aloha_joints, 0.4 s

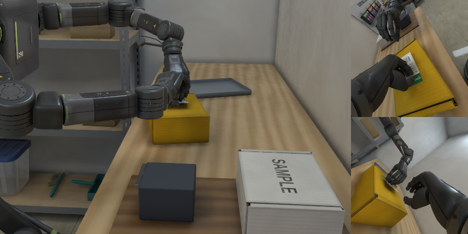R joints 59 49 -61 82 -24 47 74, 553 -131 964, 37 69 -61, -3 67 74, 19, tips 15 30 124, 21 63 125, 4 63 125, -12 64 122, -27 67 110. L joints 95 29 -100 81 -66 49 144, 532 33 917, 0 -1 -100, -21 98 -1, 6, tips 16 -37 122, 20 -57 124, 4 -60 124, -12 -64 122, -28 -66 109. Torso joints 270. Base. Camera 590 -1313 1302, -3 95 -32, 100 3 1
[1.663, 0.500, -1.742, 1.411, -1.153, 0.854, 2.520, 0.06, 0.016, -0.037, 0.122, 0.020, -0.057, 0.124, 0.004, -0.060, 0.124, -0.012, -0.064, 0.122, -0.028, -0.066, 0.109, 1.029, 0.863, -1.067, 1.427, -0.411, 0.813, 1.294, 0.20, 0.015, 0.030, 0.124, 0.021, 0.063, 0.125, 0.004, 0.063, 0.125, -0.012, 0.064, 0.122, -0.027, 0.067, 0.110, 0.270, 0.000, 0.000, 0.000]

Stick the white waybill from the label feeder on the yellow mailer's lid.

[1.652, 0.499, -1.748, 1.408, -1.157, 0.851, 2.515, 0.18, 0.015, -0.032, 0.124, 0.021, -0.063, 0.125, 0.004, -0.063, 0.125, -0.012, -0.064, 0.122, -0.028, -0.066, 0.109, 0.954, 1.032, -0.969, 1.470, -0.310, 0.814, 1.276, 0.20, 0.014, 0.030, 0.124, 0.021, 0.063, 0.125, 0.004, 0.063, 0.125, -0.012, 0.064, 0.121, -0.027, 0.067, 0.110, 0.270, 0.000, 0.000, 0.000]
